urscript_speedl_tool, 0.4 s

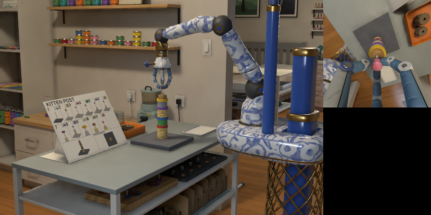R 4 322 2261, 1 100 -1, -2 1 100, 19, tips 0 -18 146, 15 8 146, -16 9 146. Base. Camera 620, 0 19 98, 100 0 0

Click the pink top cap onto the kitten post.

speedl(in_tool([0.000, 0.000, 0.013, 0.00, 0.01, 0.01]), a=5)
rq_move(247)
set_thumb([0.000, 0.000, 0.000])
set_index([0.000, 0.000, 0.000])
set_middle([0.000, 0.000, 0.000])
set_base([0.000, 0.000, 0.000])
